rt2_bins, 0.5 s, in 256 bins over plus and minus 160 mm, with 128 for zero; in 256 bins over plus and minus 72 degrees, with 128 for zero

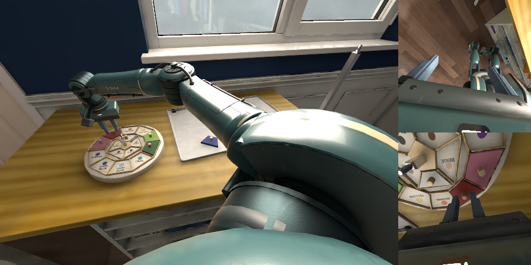R 656 -230 58, 18 -11 -98, 56 83 0, 25. L 277 312 423, 0 0 -100, 0 -100 0, 110. Base. Head -52 40. Camera 82 -67 446, 47 -60 -64, -79 -61 0

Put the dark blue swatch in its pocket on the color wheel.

0 69 87 162 130 132 119 197 128 128 128 128 128 128 0 128 128 128 128 128
